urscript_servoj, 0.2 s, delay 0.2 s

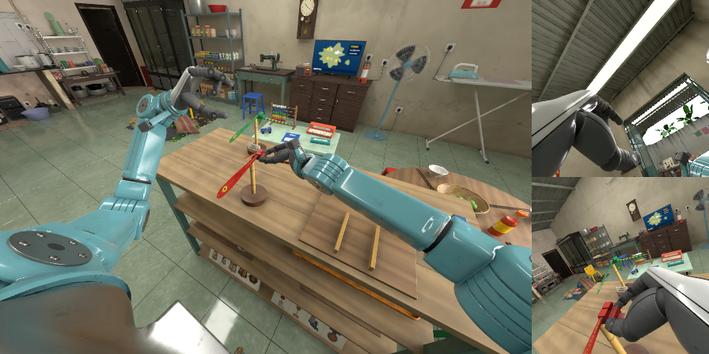R joints 86 -9 -85 65 45 -22 107, 535 295 195, -18 90 -40, 98 20 1, 9, tips 15 29 124, 16 61 125, 7 45 62. L joints 35 45 23 92 141 -75 -39, 448 343 375, 22 -94 -25, -24 19 -95, 34, tips 16 -13 124, 15 -80 126, 6 -43 74. Torso joints 269. Base. Head 33 40. Camera 155 46 493, 64 42 -64, 54 -84 0
servoj([1.4999, -0.1538, -1.4913, 1.1378, 0.7796, -0.3766, 1.8720]) # right
rq_move(231) # right
set_thumb([0.015, 0.029, 0.124]) # right
set_index([0.016, 0.061, 0.125]) # right
set_middle([0.007, 0.045, 0.062]) # right
servoj([0.6044, 0.7855, 0.3954, 1.6066, 2.4585, -1.3058, -0.6869]) # left
rq_move(166) # left
set_thumb([0.016, -0.013, 0.124]) # left
set_index([0.015, -0.080, 0.126]) # left
set_middle([0.006, -0.043, 0.074]) # left
set_torso([0.269])
set_base([0.000, 0.000, 0.0000])
set_head([0.5739, 0.6990])

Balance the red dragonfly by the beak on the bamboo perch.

rq_move(233) # right
set_thumb([0.015, 0.028, 0.124]) # right
set_index([0.015, 0.062, 0.126]) # right
rq_move(165) # left
set_index([0.015, -0.081, 0.126]) # left
set_head([0.5724, 0.6993])
